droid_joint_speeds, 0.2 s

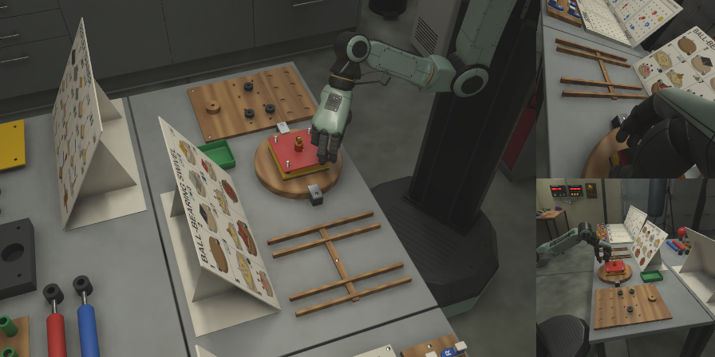R joints 39 -4 122 29 -93 -46, 449 -151 80, 0 0 -100, 97 26 0, 34, tips 19 30 149, 31 81 150, 9 86 151, -13 48 79. Torso joints 710. Base. Camera 1275 382 1071, -49 -45 -75, -67 75 -2

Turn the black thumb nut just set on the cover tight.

[0.27, 0.31, -0.34, 0.11, -0.09, -0.22, 0.72, 0.000, 0.000, 0.000, 0.000, 0.000, 0.000, 0.000, 0.000, 0.000, 0.000, 0.000, 0.000, 0.000, 0.000, 0.000, 0.01]
